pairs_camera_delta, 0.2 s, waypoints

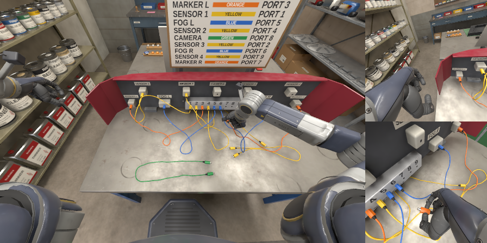R 225 0 672, -53 34 78, 84 8 54, 3, tips 18 34 106, 20 58 108, 7 45 62, -10 43 56, -22 42 51. L -446 -84 485, 32 42 85, 50 68 -53, 15, tips 18 -26 106, 17 -69 107, 6 -44 74, -10 -41 66, -22 -40 59. Base. Head 0 52. Camera 1435, 0 -61 -79

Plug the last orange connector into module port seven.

R: position x=+27 y=-10 z=+27 rotation rx=-3.6 ry=+9.2 rz=+20.3 grip=-3 thumb thumb_x=+0 thumb_y=+9 thumb_z=-4 index index_x=+1 index_y=-11 index_z=-6 middle middle_x=+0 middle_y=-1 middle_z=+0 ring ring_x=+0 ring_y=+0 ring_z=+0 little little_x=+1 little_y=-1 little_z=+1 | L: position x=+0 y=+0 z=+0 rotation rx=-0.1 ry=-0.2 rz=-0.6 thumb thumb_x=+0 thumb_y=+0 thumb_z=+0 index index_x=+0 index_y=-1 index_z=+0 middle middle_x=+0 middle_y=+0 middle_z=-1 ring ring_x=+0 ring_y=+0 ring_z=-1 little little_x=+0 little_y=+0 little_z=+0 | base forward=+0 left=+1 turn_left=+0.0 | head pan=-0.2 tilt=+0.0
